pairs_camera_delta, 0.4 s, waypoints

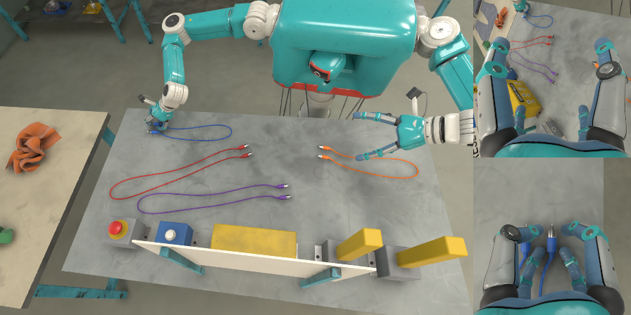R -330 -146 1063, -56 36 74, 63 -38 67, 36, tips 0 -24 123, 25 0 123, 0 25 123, -25 0 123. L 335 -57 674, -69 2 73, 44 -79 44, 126, tips 0 73 123, 73 0 123, 0 -73 123, -73 0 123. Base. Camera 860, -7 -48 -87

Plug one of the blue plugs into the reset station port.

R: position x=+1 y=+4 z=+8 grip=-1 thumb thumb_x=+0 thumb_y=+0 thumb_z=+0 index index_x=+0 index_y=+0 index_z=-1 middle middle_x=+0 middle_y=+0 middle_z=-1 ring ring_x=+0 ring_y=+0 ring_z=-1 | L: position x=+0 y=+0 z=+0 | base forward=+0 left=+0 turn_left=+0.0
